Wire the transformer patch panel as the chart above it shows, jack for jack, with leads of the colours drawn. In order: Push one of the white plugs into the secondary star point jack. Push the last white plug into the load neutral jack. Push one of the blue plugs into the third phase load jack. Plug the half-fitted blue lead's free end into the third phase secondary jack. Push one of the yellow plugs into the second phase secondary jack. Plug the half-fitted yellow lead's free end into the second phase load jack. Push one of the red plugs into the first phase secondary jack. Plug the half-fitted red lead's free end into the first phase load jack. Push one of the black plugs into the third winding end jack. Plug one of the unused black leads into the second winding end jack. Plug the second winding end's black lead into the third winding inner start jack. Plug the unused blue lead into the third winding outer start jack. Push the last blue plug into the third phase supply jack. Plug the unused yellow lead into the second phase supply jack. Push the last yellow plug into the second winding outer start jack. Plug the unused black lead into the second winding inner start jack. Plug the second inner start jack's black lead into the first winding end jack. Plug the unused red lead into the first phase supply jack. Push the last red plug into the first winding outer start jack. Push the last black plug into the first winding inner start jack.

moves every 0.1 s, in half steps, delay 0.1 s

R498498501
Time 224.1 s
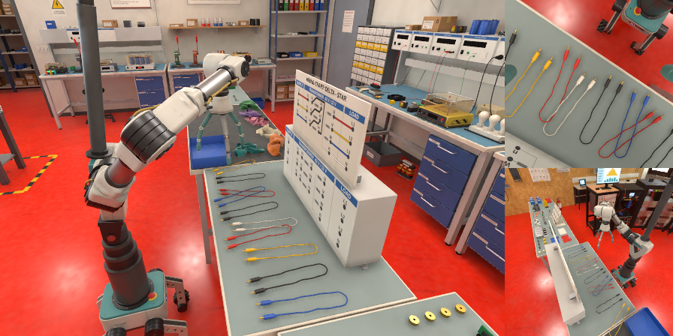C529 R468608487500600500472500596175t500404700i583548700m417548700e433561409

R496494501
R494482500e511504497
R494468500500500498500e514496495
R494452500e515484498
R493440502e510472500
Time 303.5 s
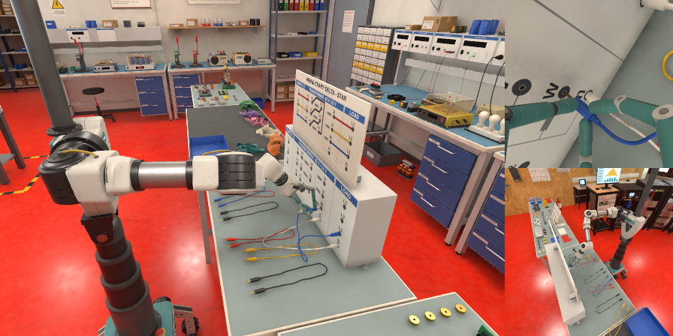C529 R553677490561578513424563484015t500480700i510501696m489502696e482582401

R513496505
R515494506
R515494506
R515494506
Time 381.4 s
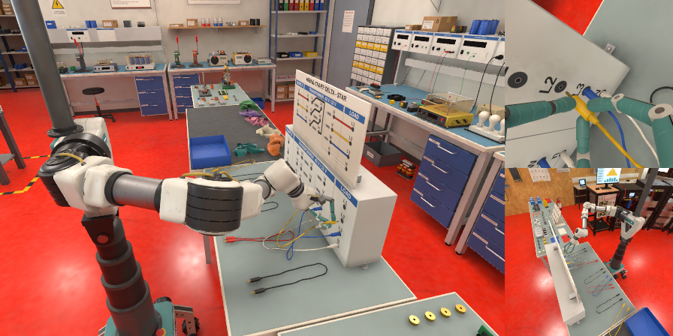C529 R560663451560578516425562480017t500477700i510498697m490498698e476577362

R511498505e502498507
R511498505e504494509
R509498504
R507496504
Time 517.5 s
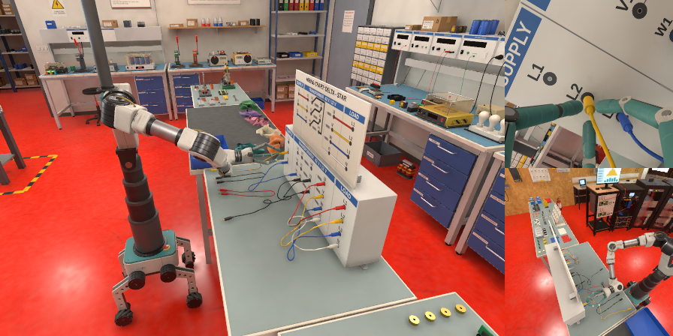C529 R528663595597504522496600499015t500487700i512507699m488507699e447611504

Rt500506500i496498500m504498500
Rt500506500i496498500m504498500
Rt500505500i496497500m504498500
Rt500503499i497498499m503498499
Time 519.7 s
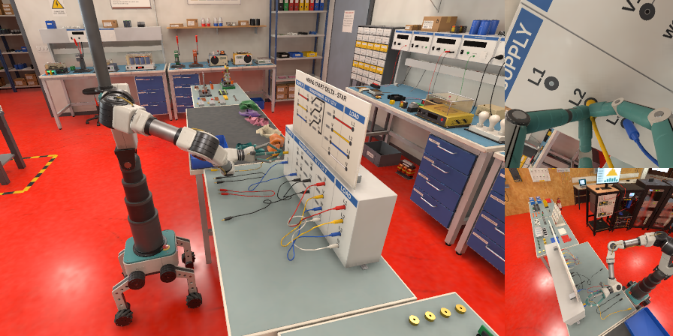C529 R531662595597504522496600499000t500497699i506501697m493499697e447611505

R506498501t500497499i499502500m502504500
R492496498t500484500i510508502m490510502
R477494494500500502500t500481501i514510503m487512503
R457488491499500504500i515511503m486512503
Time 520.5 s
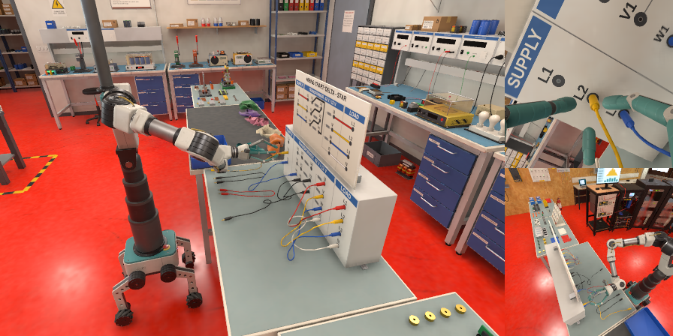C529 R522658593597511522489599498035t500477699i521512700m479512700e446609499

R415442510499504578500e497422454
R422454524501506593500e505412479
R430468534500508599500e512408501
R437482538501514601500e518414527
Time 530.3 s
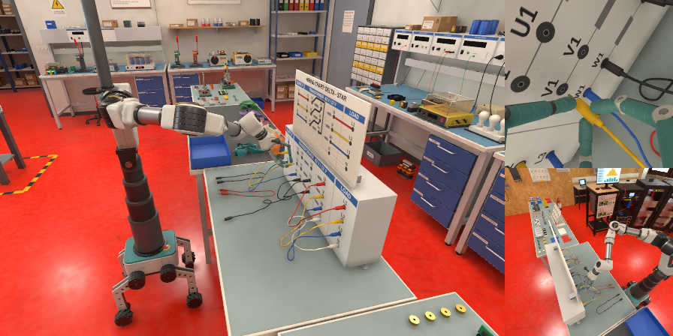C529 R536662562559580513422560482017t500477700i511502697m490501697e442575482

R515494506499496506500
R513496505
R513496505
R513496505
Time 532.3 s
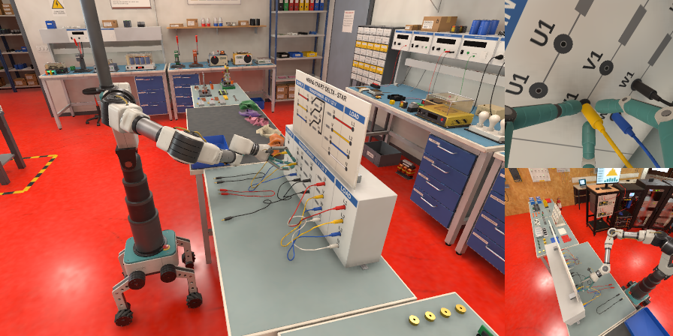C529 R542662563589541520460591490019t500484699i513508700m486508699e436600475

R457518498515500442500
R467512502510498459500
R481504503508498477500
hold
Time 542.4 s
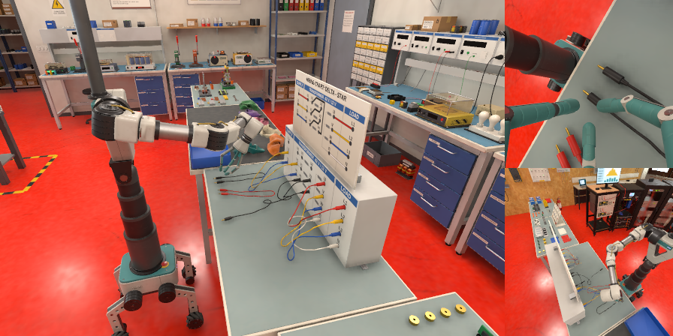C529 R454688589442580486578560519026t500480700i516510699m484510699e455608519

R480552497
R486542499
R490534500
R494526500500500500500
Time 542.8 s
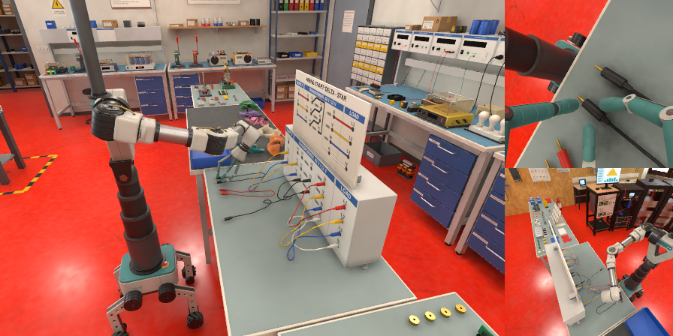C529 R450697588440579485577561519027t500480700i517510700m483510700e453613520

R496516501
hold
hold
hold
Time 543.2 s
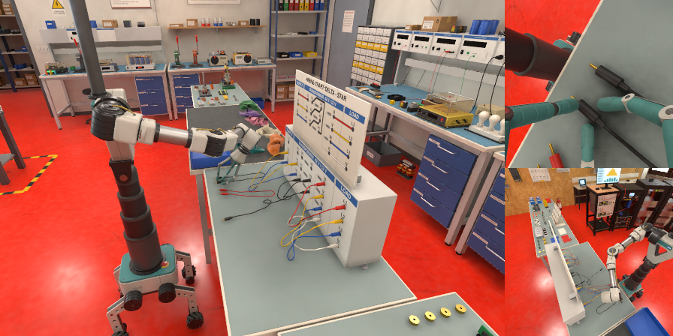C529 R450700588440579486577561519026t500480700i517508699m483508699e452615521

Ri489495501m512495501
Ri474487489m526487489
Ri478489490m521489490
Ri481496491m518497491
Rt500499500i483501494m517501494
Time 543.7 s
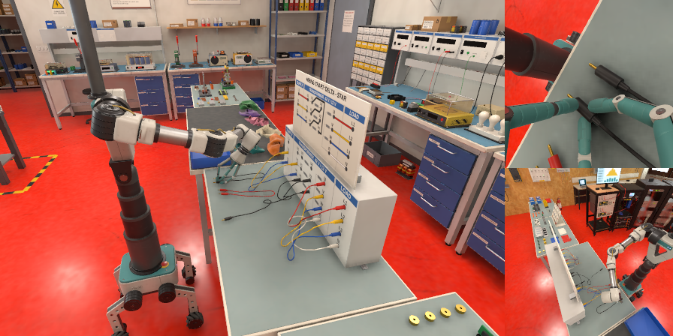C529 R450701588440579485577562519015t500479700i510499697m489499697e452615521

Rt500498500
Rt500501500i483499494m517498494
hold
hold
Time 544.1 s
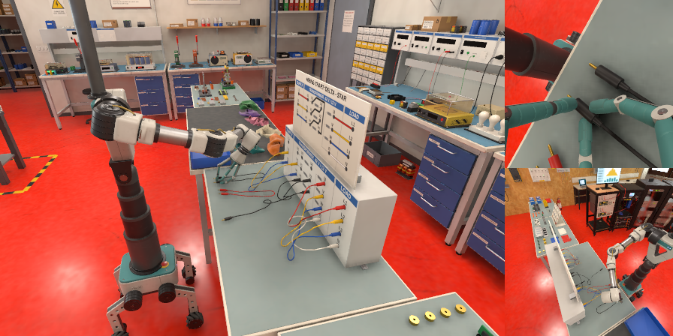C529 R450701588440579485577562519016t500478700i510501697m489501697e452615521

hold
R500478498502498499500
R505454495505496495500
R515430489512488486500
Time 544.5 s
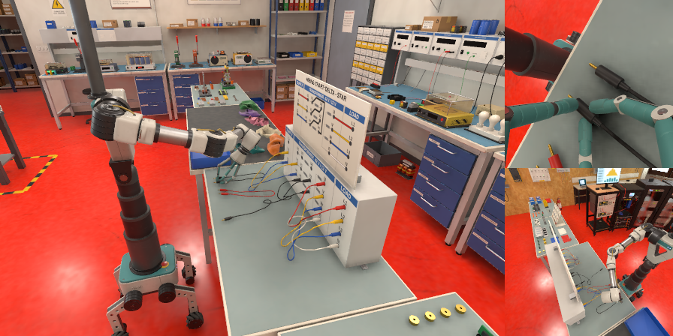C529 R450700588440579485577561519015t500480700i510501697m489501697e452615520

R525414482517480480500
R538404472524470469500e532430419
R548396463531460460500
R561392453533450449500
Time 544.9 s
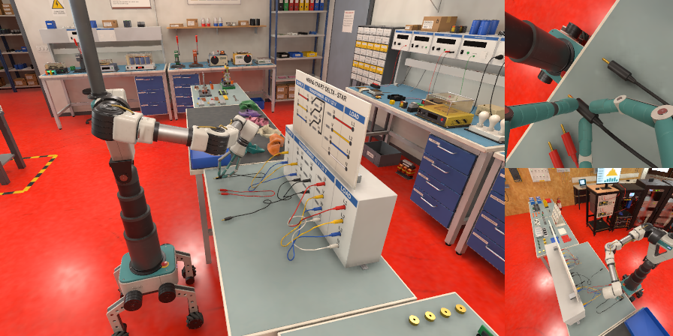C529 R454689585450586487580551531015t500480700i510501697m489501697e457607511

R569388447535440443500
R577390441531426435500
R584396436527414433500
R586408435517402432500e491442386
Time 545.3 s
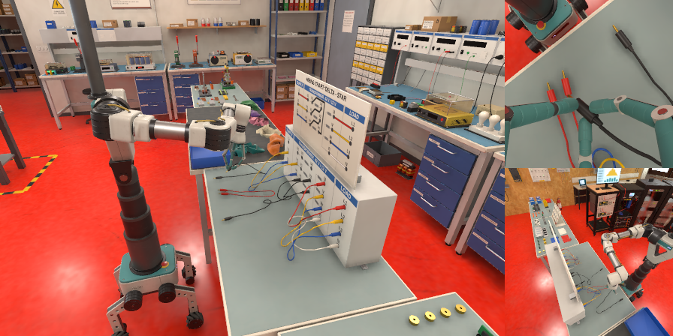C529 R468672577482598495575517564015t500480700i510501697m489501697e461594492

R588422437508394436500e485452393
R585440441496388441500e482458407
R582456444484384447500e480468415
R580470446473382452500e478474422
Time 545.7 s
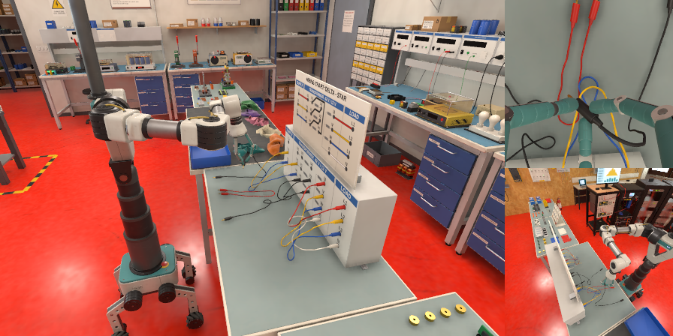C529 R485659567520598504529491595015t500480700i510501697m489501697e459585474

R577482449466382456500e478482431
R574490452458382461500e478480439
R571500454451384463500
R573506456447384466500
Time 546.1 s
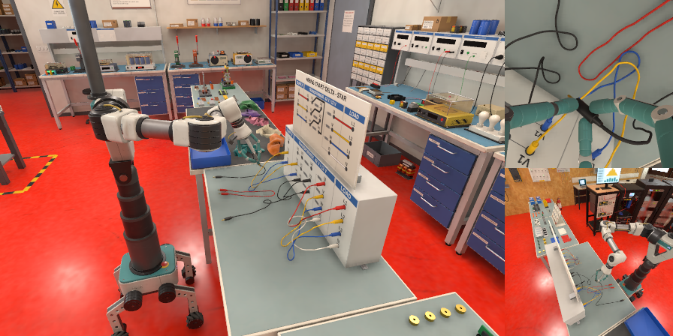C529 R500655559540591509463508593015t500480700i510501697m489501697e455581463

R577510457442386467500
R582514461440392467500
R587516464440398467500e492488482
R588518470448412470500e496488491
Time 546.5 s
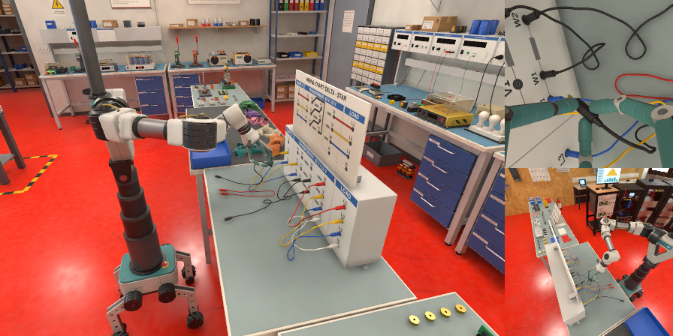C529 R513656552551585511421541546015t500480700i510501697m489501697e453579457

R587518481454428476500
R579516489465446483500
R570516499474462487500
R559514502485478492500
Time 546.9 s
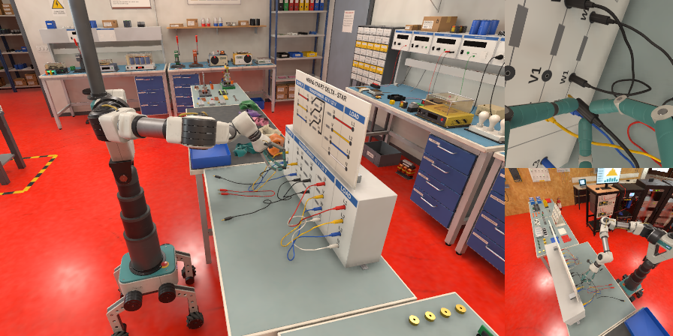C529 R529659548557581513419558495015t500480700i510501697m489501697e453577457

R548512506491488494500
R530506505
hold
R503498503
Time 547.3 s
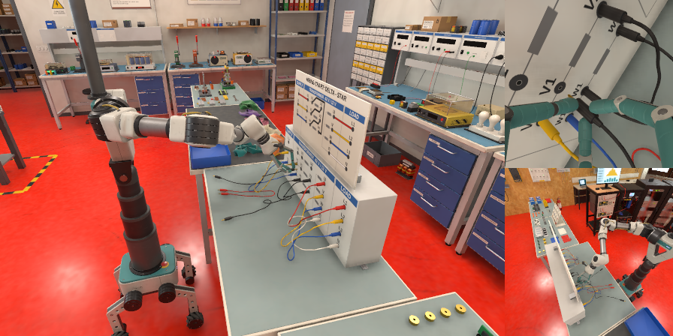C529 R538662548559580513422560483015t500480700i510502697m489501697e455578461

hold
hold
hold
R501496502500496500500
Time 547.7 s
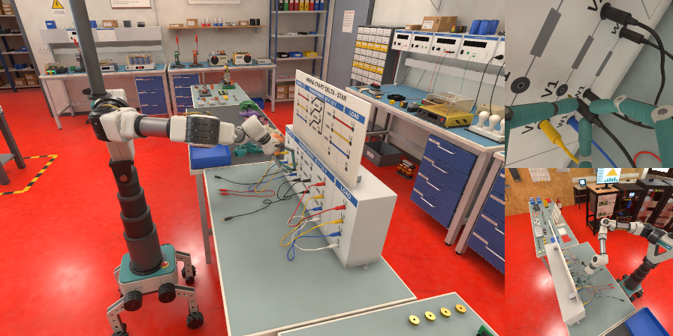C529 R539662548559580513422561483015t500480700i510502697m489501697e455578461

R507496504500494502500
R512496503
R513496505
R513496505
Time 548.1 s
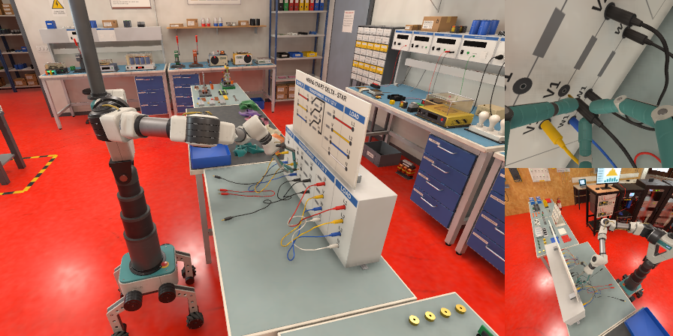C529 R540662549558580514422560481015t500480700i510502697m489501697e455578461

R513496505
R514496503
R516496504
R515496506
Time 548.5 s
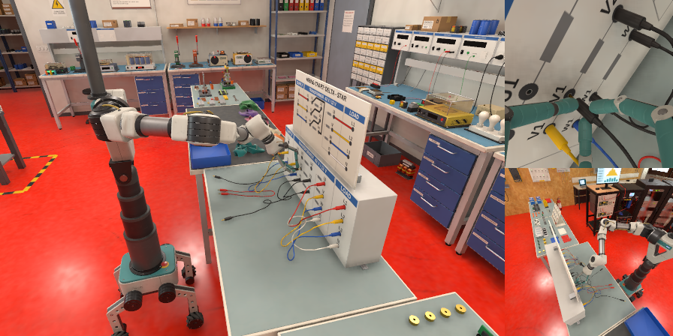C529 R542662549558580514422560481015t500480700i510502697m489501697e455578463

R515494506
R513494505500500500500
hold
hold
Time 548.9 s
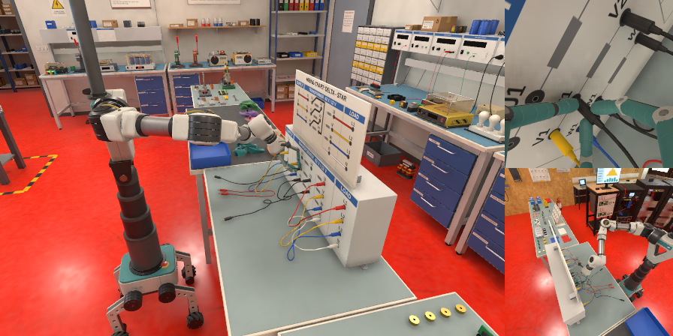C529 R545662550558580514422560481015t500480700i510504697m489503697e456578465

hold
hold
R500500500504500483500t500502499i502502502m499504502
R498504500507502463500t500508498i495498500m505500500
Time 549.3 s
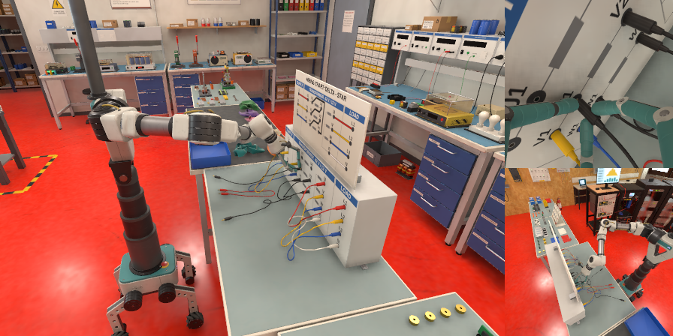C529 R545661550558581514422559480015t500480700i510505697m489503697e456578465

R493508496512502445500t500513495i487492495m513494495
R488510499516502436500t500500501i504502501m498502501
R482510498517500430500i505504502m497504502
R476514498518500428500i506505502m497505502e472614470
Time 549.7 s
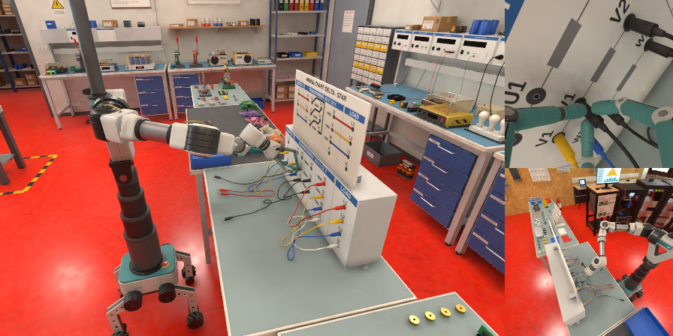C529 R546662549575564517438577484011t500489697i510505698m488505698e454587459

R464518497518500426500i502502500e473614485
R457518498520500429500m500500499e474604496
R455520499518498436500i499499500m501499500
R461516500514498446500
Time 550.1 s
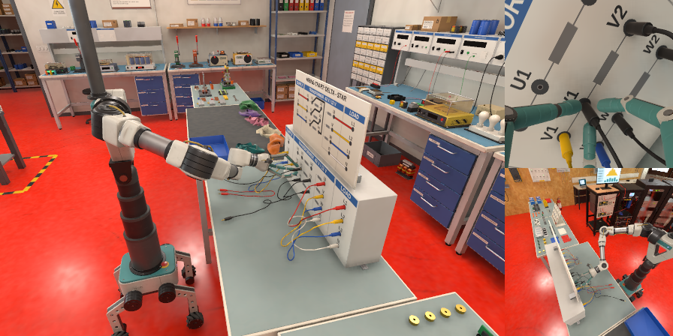C529 R543662549594528520472596493021t500484700i515509700m485509700e450605456

R471510501509498465500m500499500
R483504502505500481500
hold
hold
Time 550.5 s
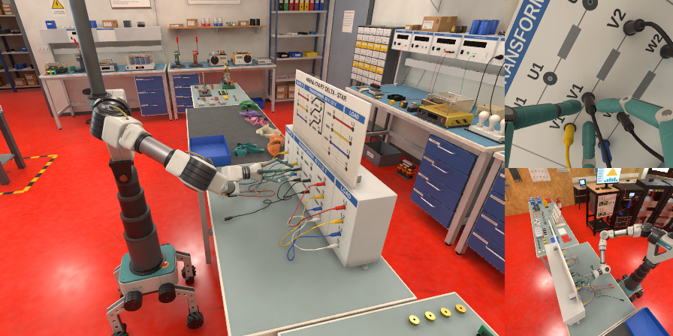C529 R539663549597505522495600499020t500484700i514508700m486508700e448615458

hold
hold
Rt500505500i495497500m504498500
hold
R498498501t500505500i495497500m504498500
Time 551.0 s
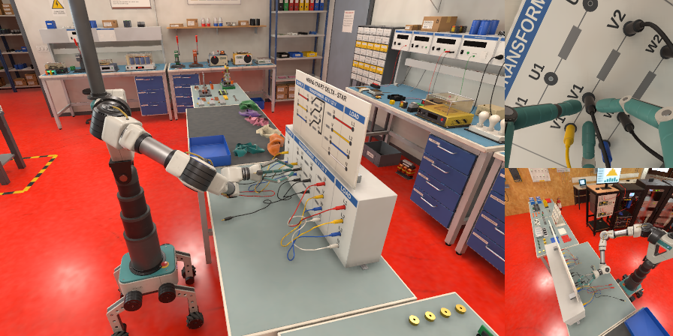C529 R539663549598503522497600499018t500485700i513507700m487507700e448615458

Rt500505500i495497500m504498500
Rt500505500i494497500m504498500
Rt500505500i494497499m504498500
Rt500505500i499500499m501500500
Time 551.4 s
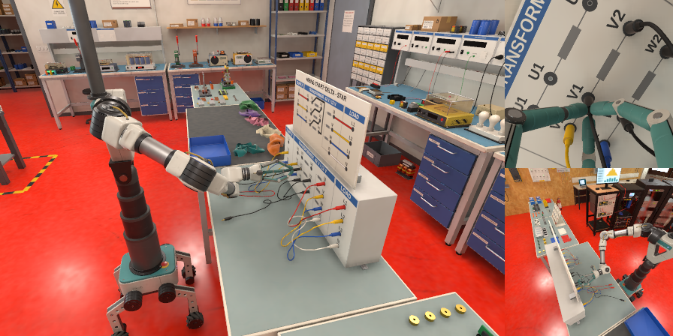C529 R539663549598504522497600499004t500493700i507504700m491505700e448615458

Rt500503499i494497498m504498499
Rt500507497i488493496m510494496
Rt500511495i483490493m515491493
Rt500512495i483490492m517491493
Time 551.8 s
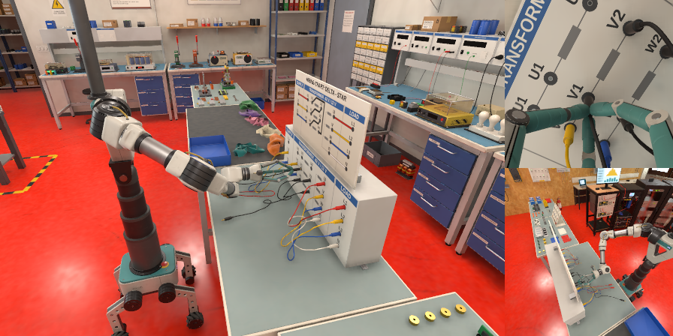C529 R539663549598504522497600499002t500495700i506503700m492504700e448615458

R498498500m516491493
R500496500
R504494501
R510490502
R516490504
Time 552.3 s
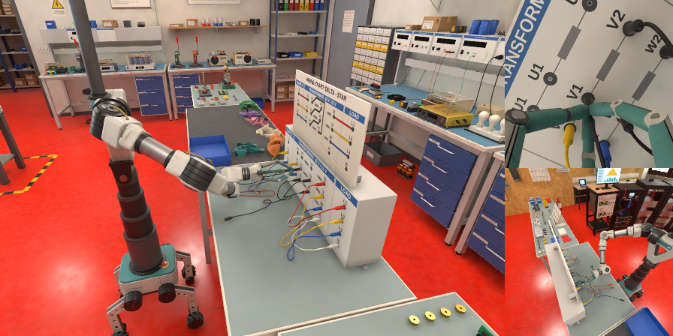C529 R539663548598504522496600499000t500496699i506502700m492504700e448615458

R522492503
R526494502
R530494503
R532496504
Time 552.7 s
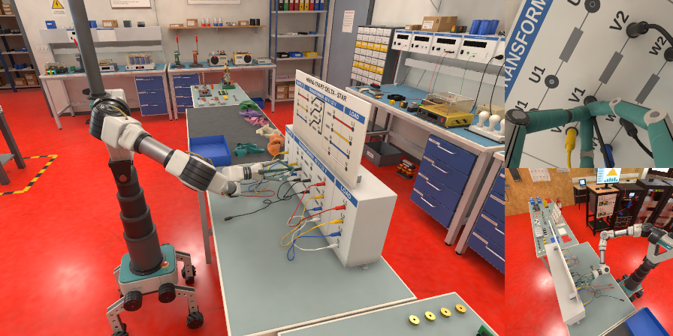C529 R541662549598503522497600499000t500497698i506500698m494500698e448615459

R530496503t500509497
Ri483494495
hold
Rm514496496
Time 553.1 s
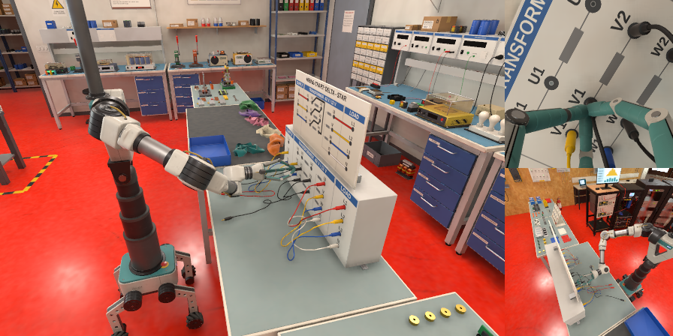C529 R542662549597504522496600499000t500495699i505500698m494499697e448615459

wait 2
R516496502t500508496i487496496m511498496
R506496500t500497499i498502500m501503500
R495494497500500500500t500486500i510509501m490510501
R479492493500500502500t500482501i515512502m486512502
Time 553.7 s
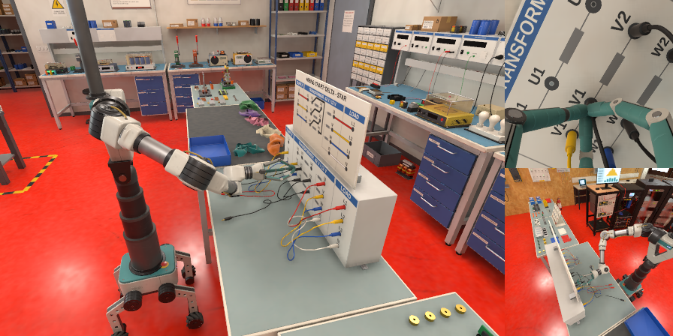C529 R542662549597504522496600499001t500493698i506500697m493500697e448615459

R457488489499500504500t500487501i517512503m486512503e491488471
R439476487498500508500i508505501e489480462
R425460485496500516500i501501500m499501500e487464451
R419448488497500528500
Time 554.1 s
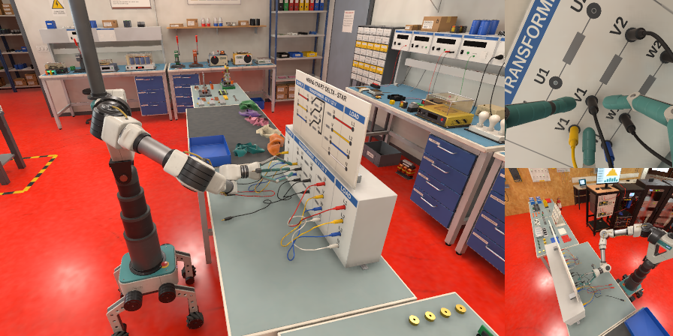C529 R536660547597507522493600499036t500477699i522513700m479513700e447613455

R409444502501500554500
R402446521508500576500
R402458539514500594500e503412472
R407476551518502601500e514408495
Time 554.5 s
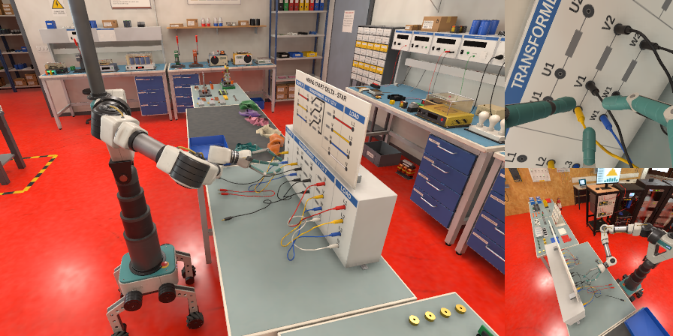C529 R522654547591536522463593501035t500477699i521512699m480512699e445604446

R414490557521508604500
R419500562525516607500
R420506563529530606500
R425510562532550603500
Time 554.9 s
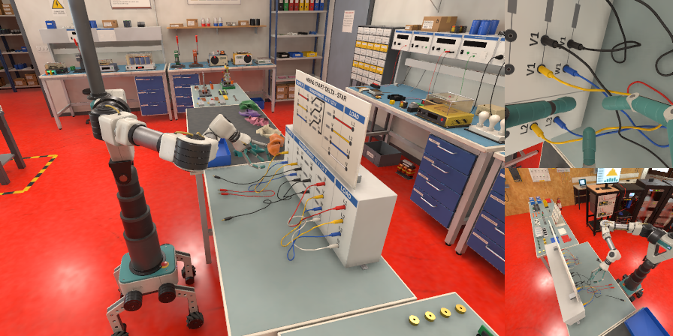C529 R506655556559577526419557514035t500477699i520512699m480512699e448590448

R430512557534568595500
R437514554530584588500e524494551
R440516549525592581500e521504549
R445516546518598575500e519510548
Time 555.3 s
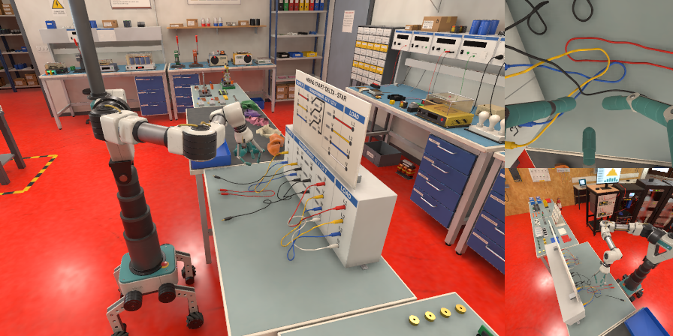C529 R493658565523593527416505553035t500477699i520512699m480512699e453586456

R448518543512602569500e516514543
R451518539506606567500e516516545
R452518537501608564500e513516540
R453518538495610561500e511516538
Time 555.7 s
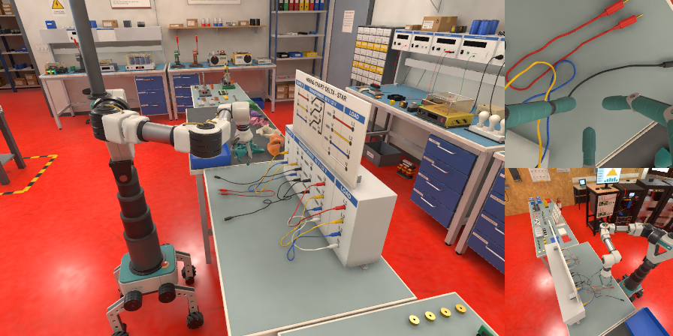C529 R484662572501596527463475590035t500477699i520512699m480512699e456588464

R455516538491610560500e511516540
R456518536485610558500e509514537
R458518535482610555500e508512535
R458518535478610554500e508510535
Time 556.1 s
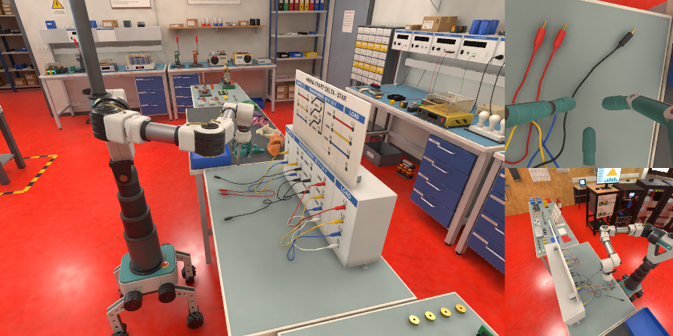C529 R476665578485595527530479593035t500477699i520512699m480512699e458590471

R458518535474610553500e506510532
R459518533470610552500e506508532
R459518533467610551500e506508534
R459518533465610551500e505502530
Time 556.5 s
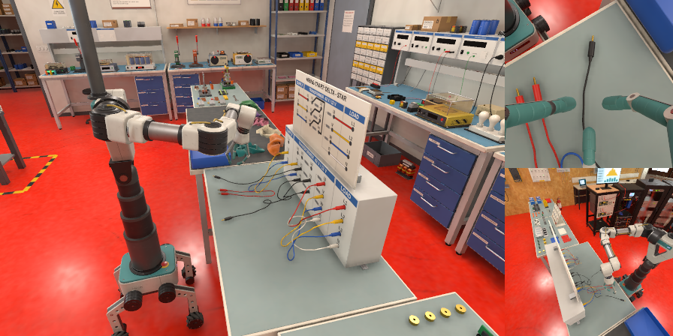C529 R469668583472592526581508558035t500477699i520512699m480512699e459591477

R461516532461608548500e504504532
R462516530460604546500e504502532
R467514527461594542500e503502528
R469512523466580537500e502504523
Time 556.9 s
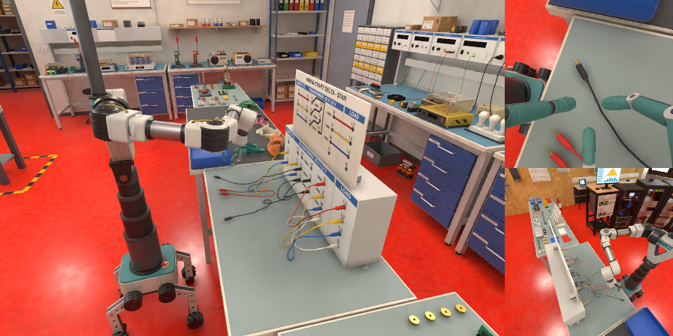C529 R462671588463589526592539498035t500477699i520512699m480512699e460591483

R477508519472564528500e502500517
R480506514478546521500
R485504511484532515500
hold
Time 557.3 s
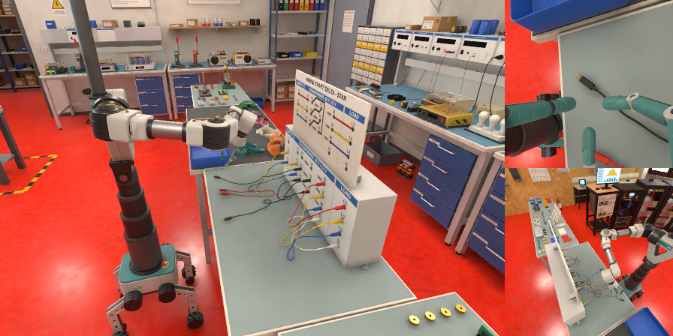C529 R458672591458587526577549460035t500477699i520512699m480512699e460591486

hold
hold
hold
R485520511503498503500t500502500i498499500m501499500
R472542520506498508500t500505499i494496499m506496499
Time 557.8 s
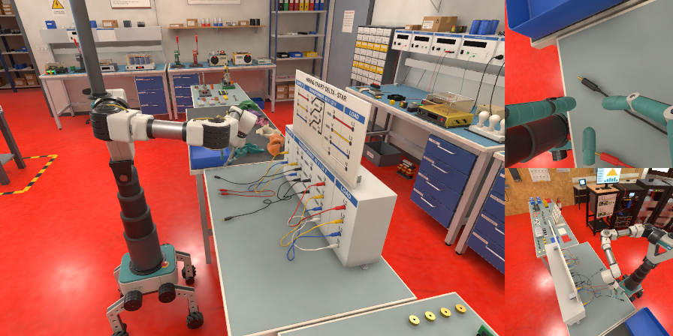C529 R457673592457587526574550455035t500477699i520512699m480512699e461591487

R458566529507496512500t500518494i477486491m523487491
R453576532509496515500t500502499i497498499m503498499
R453578532509496515500t500494502i507504503m493504503
R458576529507496512500e489558526
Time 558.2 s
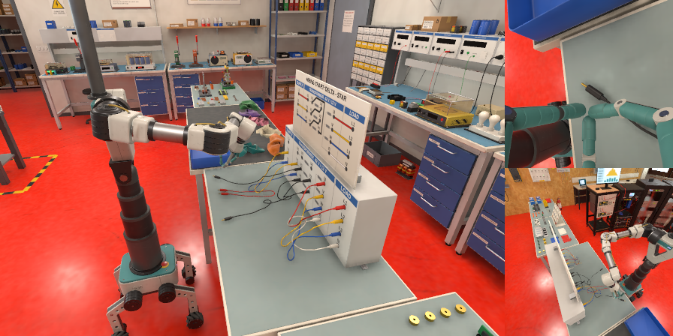C529 R452681595452583528572556458004t500489696i506503695m494504695e460599490

R464568522
R473562516
R481552512501500502500
R488544507
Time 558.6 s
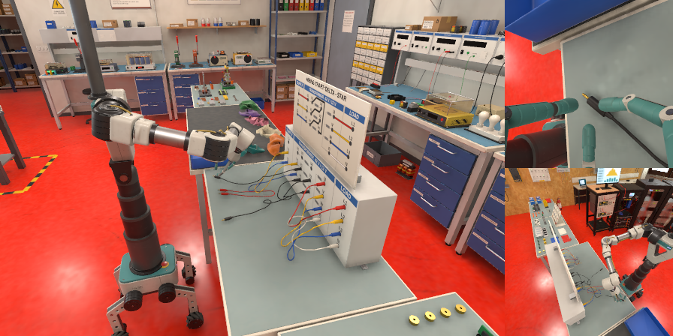C529 R446693599447579530569561461027t500480699i517510699m483510699e458607494

R493536504
R496528501
R496516501
hold
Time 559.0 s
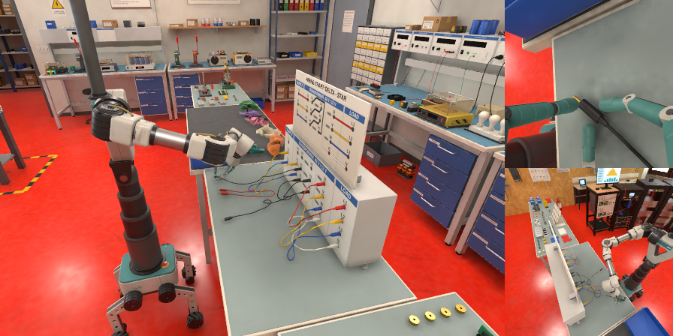C529 R445700600446579530568562462027t500480699i517510699m483510699e457612496

hold
Ri501502501
Ri501503501m499503501
hold
Ri474487489m526487489
hold
